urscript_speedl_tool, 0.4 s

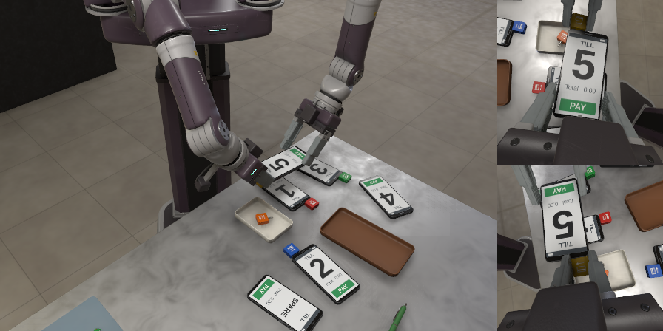R 39 637 713, 48 79 39, 62 0 -78, 25. L 124 637 803, -48 80 -37, -61 0 79, 67. Camera 1592, 1 65 76, 100 -1 0

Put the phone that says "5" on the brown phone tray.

speedl(in_tool([0.001, 0.000, 0.001, 0.00, 0.00, 0.00]), a=5) # right
rq_move(131) # right
speedl(in_tool([0.000, 0.000, 0.000, 0.00, 0.00, 0.00]), a=5) # left
rq_move(105) # left
